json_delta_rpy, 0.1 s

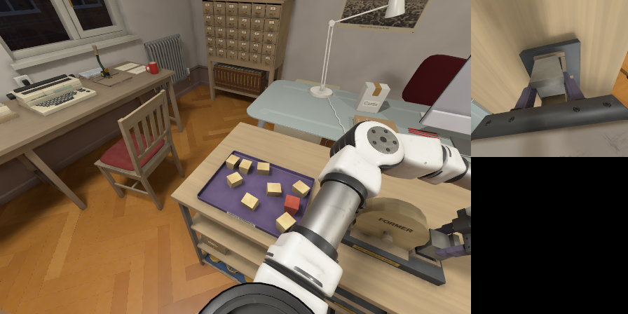R 605 -460 98, 14 15 -98, -97 22 -10, 50. Base. Camera 250 21 618, 70 19 -68, 26 -97 0

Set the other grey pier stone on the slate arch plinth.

{"arm": {"position": {"x": -0.8, "y": 2.8, "z": 2.9}, "grip": 0.34}}
